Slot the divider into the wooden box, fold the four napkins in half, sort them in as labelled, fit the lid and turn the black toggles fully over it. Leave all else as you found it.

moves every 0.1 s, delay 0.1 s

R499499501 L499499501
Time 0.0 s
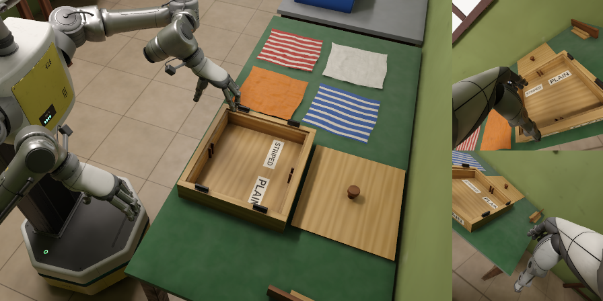C551 R434704371500600500597500477104t509490633i525612635m507613635r489613631e358683312 L495706460500600500403500523104t509510633i525388635m507387635r489387631e467686551

R499499502
R499500504502500501500
R499503509506500502500e502502500
R499505514510500504500e502501499
R498505519515500506500e502503500
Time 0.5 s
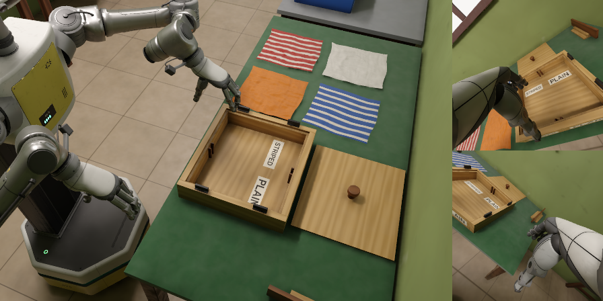C551 R434705373498600504597503477104t509490633i525612635m507613635r489613631e359683312 L495706460500600500403500523104t509510633i525388635m507387635r489387631e467685551

R499504524519501507500e504506500
R499503527523503509500e503505500
R500500530528505512500e503506500
R502496532532507514500e505507501
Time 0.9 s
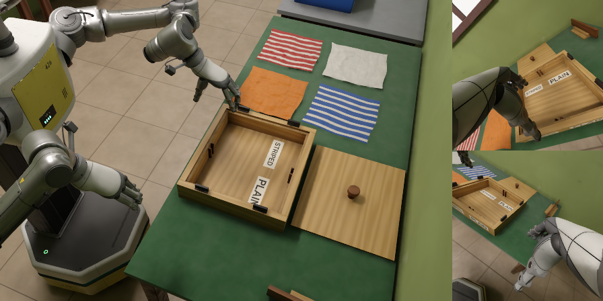C551 R433707383488594531596519478104t509490633i525612635m507613635r489613631e359684312 L495706460500600500403500523104t509510633i525388635m507387635r489387631e467686551

R507491532535510516500e504507500
R513484529539514518500e504506501
R521478523542519521500e504509501
R531475513544523524500e504510501
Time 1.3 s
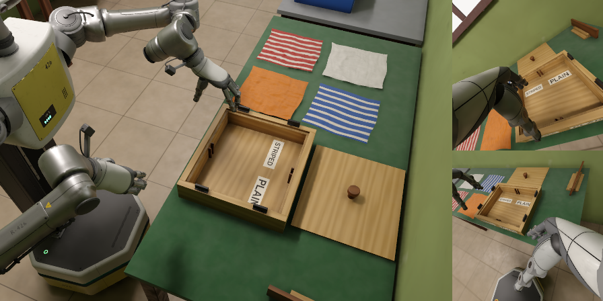C551 R436702398477562575584552484104t509490633i525612635m507613635r489613631e361686313 L495706460500600500403500523104t509510633i525388635m507387635r489387631e467685551

R544475500545527526500e504509501
R557478484545532529500e503510501
R566486467546535532500e506512502
R572493453546537531500e506512502
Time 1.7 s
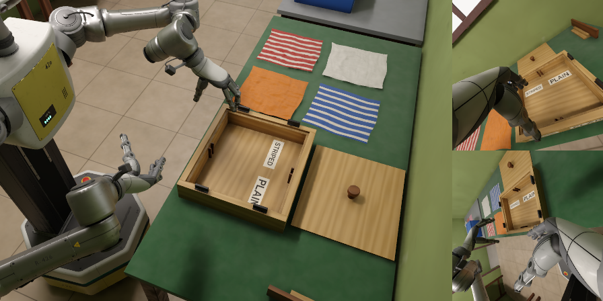C551 R455689399501496600553585502104t509490633i525612635m507613635r489613631e363689313 L495706460500600500403500523104t509510633i525388635m507387635r489387631e467685551

R571494446545537528500e507510502
R565486447543535522500e510511503
R556478454541532517500e513511504
R549478460539530515500e516511505
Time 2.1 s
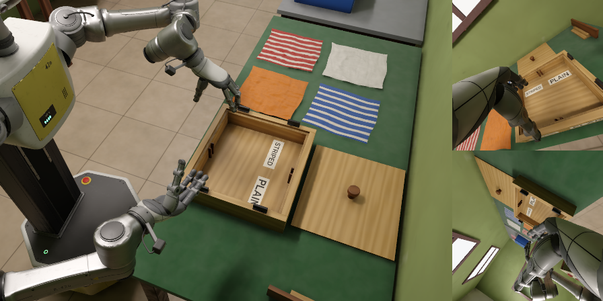C551 R488683376557450565527587542104t509490633i525612635m507613635r489613631e366693314 L495706460500600500403500523104t509510633i525388635m507387635r489387631e467685551

R543490464536528518500e516509505
R537509468534526523500
R530528474532523528500e519511507
R521544484529520532500e518509507
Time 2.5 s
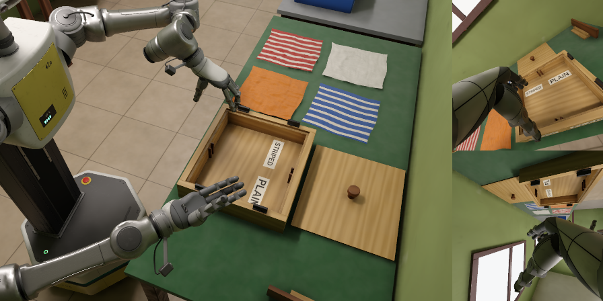C551 R509680357587451506530563572104t509490633i525612635m507613635r489613631e372697316 L495706460500600500403500523104t509510633i525388635m507387635r489387631e467686551

R510556498525515536500e518507507
R499561510522511539500e518505507
R489559517521509540500e518502507
R483552516521509540500e519499507
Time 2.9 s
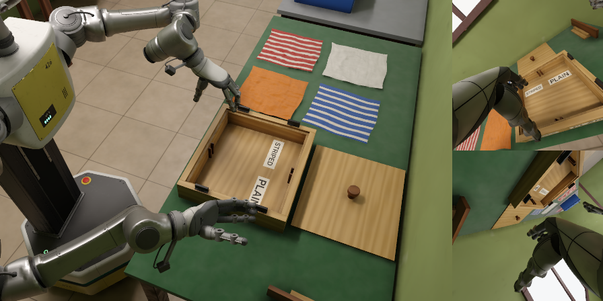C551 R515705352597504475521546586104t509490633i525612635m507613635r489613631e379700318 L495706460500600500403500523104t509510633i525388635m507387635r489387631e467685551

R480540508522511539500e518493506
R478528500524515539500e519489506
R477514496524518537500e518488506
R477503496523518534500
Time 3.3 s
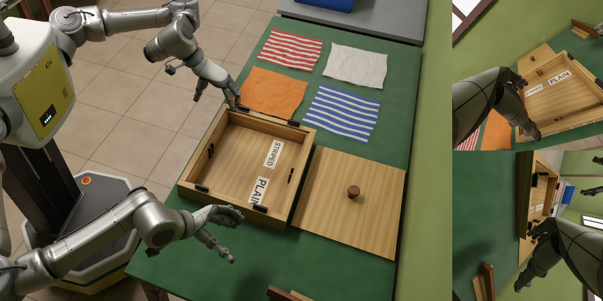C551 R506727356572563472516525596104t509490633i525612635m507613635r489613631e385698320 L495706460500600500403500523104t509510633i525388635m507387635r489387631e467685551

R478494498521517531500
R479489501518516527500
R480486504515513524500
R483485504512510520500
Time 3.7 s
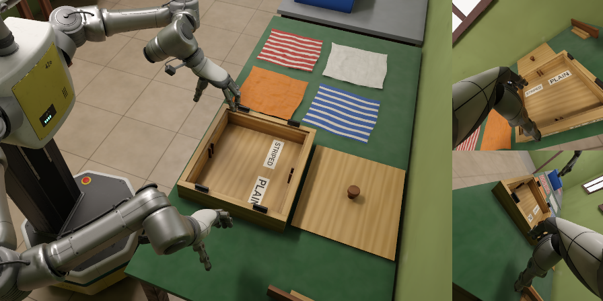C551 R494728356529595485533505594104t509490633i525612635m507613635r489613631e390692322 L495706460500600500403500523104t509510633i525388635m507387635r489387631e467685551

R486486505510507516500
R489489504508505512500
R493492503505503508500
R496495502
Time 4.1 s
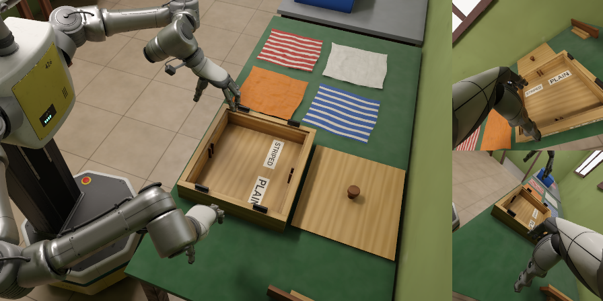C551 R487723358503600498543500590104t509490633i525612635m507613635r489613631e392689323 L495706460500600500403500523104t509510633i525388635m507387635r489387631e467685551

hold
hold
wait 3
R499498502
hold
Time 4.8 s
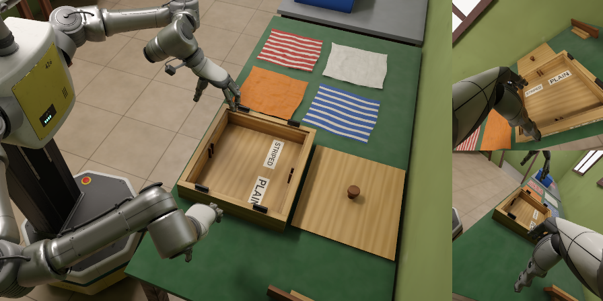C551 R486722358500600500544500590104t509490633i525612635m506613635r489613631e393688323 L495706460500600500403500523104t509510633i525388635m507387635r489387631e467685551

hold
hold
B501500500
B506501498
R499499501 B513502496
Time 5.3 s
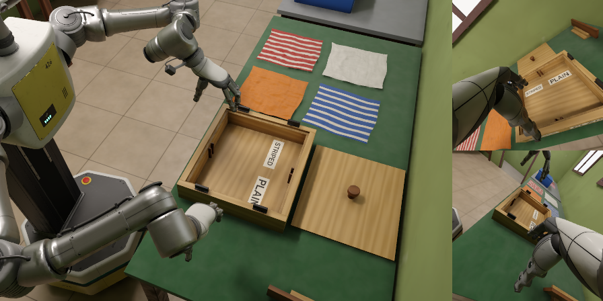C551 R486722358500600500544500590104t509490633i525612635m506613635r489613631e393688323 L495706460500600500403500523104t509510633i525388635m507387635r489387631e467685551

B520504494
B527505493
B534506491
B540507489
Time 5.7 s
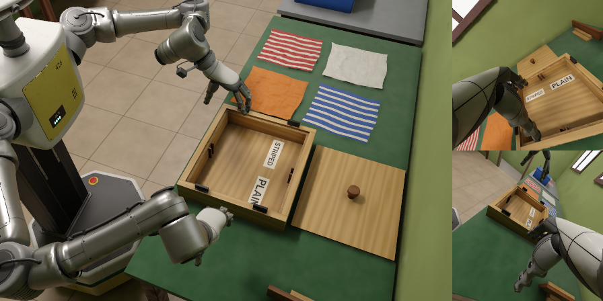C551 R494722355500600500546500589104t509490633i525612635m506613635r489613631e399688322 L505706457500600500403500525104t509510633i525388635m507387635r489387631e477685548

B545508488
B548508487
B551508486
B552508485
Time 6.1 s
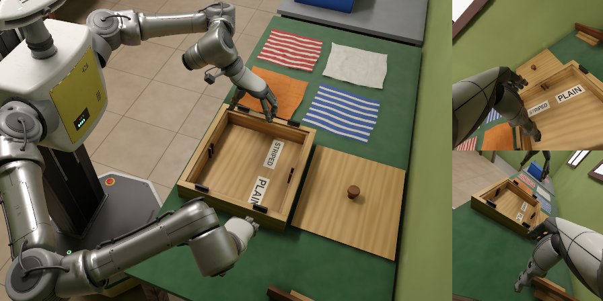C551 R509722348500600500549500587104t509490633i525612635m506613635r489613631e413688318 L525706449500600500404500529104t509510633i525388635m507387635r489387631e498685542

B553509485
B552509486
B551508486
B547508487
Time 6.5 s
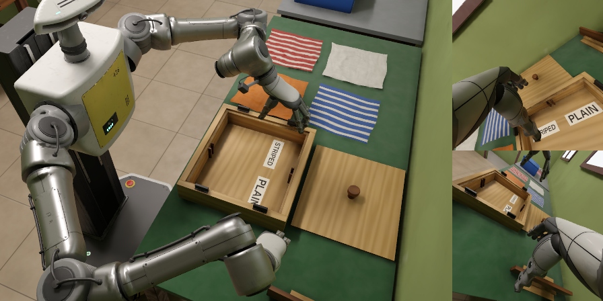C551 R527722339500600500553500585104t509490633i525612635m506613635r489613631e429688313 L547706439500600500406500533104t509510633i525388635m507387635r489387631e525685533

B543507488
B538507489
B533506491
B526505493
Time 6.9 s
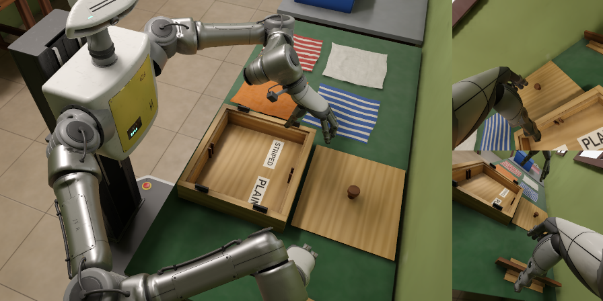C551 R540722331500600500556500583104t509490633i525612635m506613635r489613631e442688309 L564706430500600500407500536104t509510633i525388635m507387635r489387631e546685525

B520503495
B512502497
hold
hold
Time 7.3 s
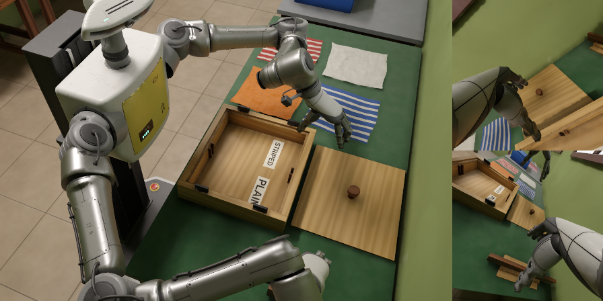C551 R546722328500600500557500582104t509490633i525612635m506613635r489613631e448688306 L571706427500600500407500537104t509510633i525388635m507387635r489387631e556685521

hold
R501500501t501503501i500496501m500496500r500496500 L501500504500501500500t501496501i500504501m500504500r500504500
R504502500t501507501i500493501m500493500r500493500 L503501508500503500500t501493501i500507501m500507500r500507500
R505502500500499500500t502510501i500491500m500490500r500490500 L504500516500505500500t501491500i500509500m500510500r500510500
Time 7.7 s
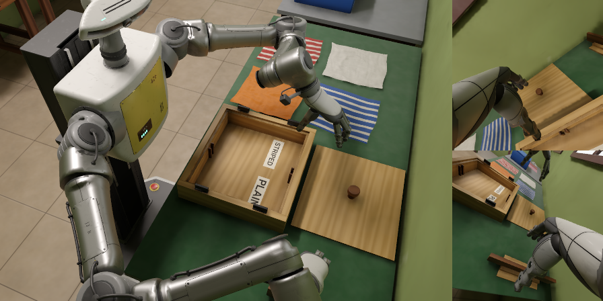C551 R546722328500600500557500582102t509492634i525609636m506610635r489611631e449688307 L570706428500600500408500539101t509507634i525391636m507390635r489389631e556685522

R506501500500498500500t502510500i500491499m500490500r500490500 L504499524500507500500t502490500i500509500m500510500r500510500
R508502499500498500500t501509499i500491499m500489500r500490500 L505499532499510500500t502490500i500510500m500511500r500510500
R510503498499498500500t501509500i500490500m500489500r500490500 L507499537499512500500t502490500i500510500m500511500r500510500
R511505498499497500500t501509500i500490500m500489500r500489500 L507500539500513500500t502490500i500510500m500511500r500511500
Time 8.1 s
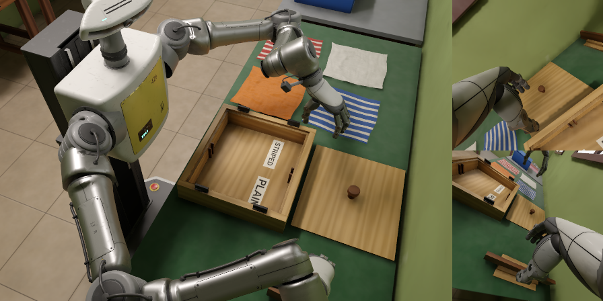C551 R549724327500600500555500584075t511505634i525597635m506596635r489597631e452689308 L573706439500600500413500550074t511494634i525404636m506404635r489403631e553686534

R511505498500497500500t502510500i500489500m500490500r500489500 L507501539500513500500t502490500i500509500m500510500r500511500
R510506497500498500500t502510500i500489500m500490500r500489500 L506501538500513500500t501497500i500504500m500505500r500505500
R509505497500498499500t501508500i500495500m500495500r500495500 L505500537500513500500t500497500i500504500m500504500r500504500
R509506497500498499500t500503500i500497500m500496500r500497500 L505500536500513500500t500501500i500501500m500501500
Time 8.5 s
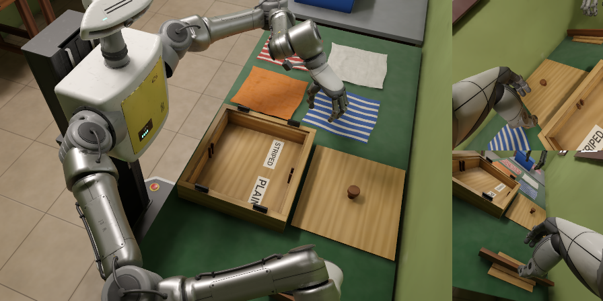C551 R554726325500600500551500586049t513517634i525583635m506583635r489583631e459690311 L576707455500600500425500566055t513485634i525413636m506414635r489414631e544686554

R508506498499498500500t500503500 L505501536500513500500t500490499i500507499m500504499
R507506498t500507499i500495499m500497499 L505501535500513501500t500499500i500502500m500501500
R506506498500499500500t500501500i500499500m500499500 L504501533500513501500t500497500i500503500m500501500
R505506498500499499500t500499500 L503501532500513500500t500502500i500498500m500499500
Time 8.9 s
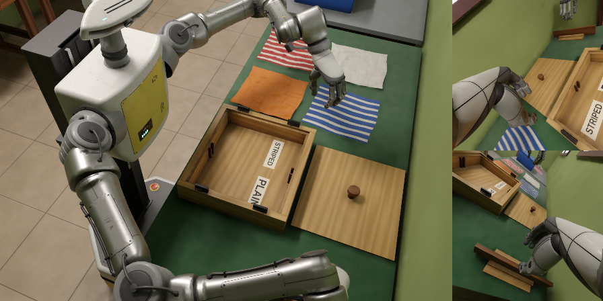C551 R558729324500600500549500587040t514523634i525579635m506580635r489582631e463691313 L579708470500600500440500580047t513481634i525418636m506417635r489416631e534682569

R504506498500499499500m500501500 L502502531500513500500t500501500
R504506498500499500500 L500502531500513500500
R504506498499499500500 L499502531500514500500
R504506498499499500500 L498503531500513500500
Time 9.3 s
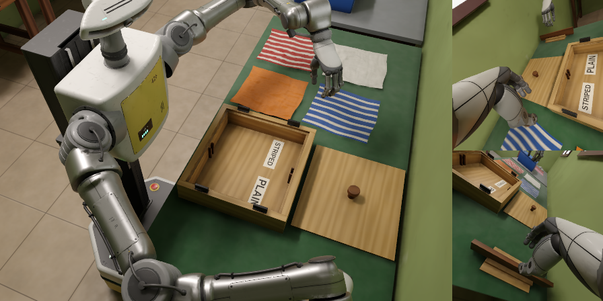C551 R561732323500600500548500588043t514521634i525580635m506581635r489582631e467692315 L579709484500600499457501590049t513482634i525416635m506416635r489416631e524678579

R504506498500499500500 L496503530501513500500
R503506498 L494503529501514500500e486489509
R503506497500499500500 L494503528500514500500e487490508
R502507498 L493503528500513500500
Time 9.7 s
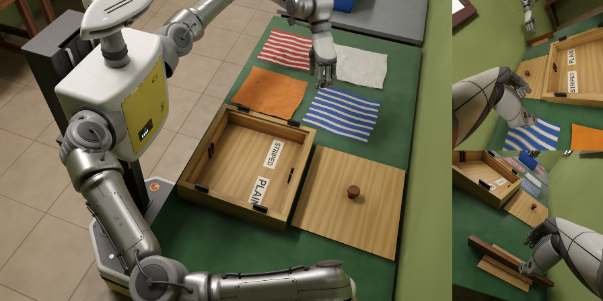C551 R563735322500600500547500589043t514521634i525580635m506581635r489582631e470693317 L578710497500600499476501597049t513482634i525416635m506416635r489416631e516672585

R502508498 L493504529501513501500
R501509498 L493505528501513501500
R501510498500499499500 L493504527501513500500
R501511499 L493504526501514500500
